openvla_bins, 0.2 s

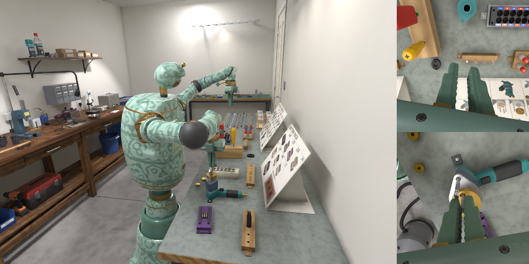R 65 148 1076, 4 96 29, 95 6 -31, 6. L 215 -187 1552, 4 95 29, 43 -28 86, 14. Base. Camera 613, -4 -95 -29

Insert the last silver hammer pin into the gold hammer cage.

128 132 129 128 128 128 0 128 128 128 128 128 128 33 128 128 128
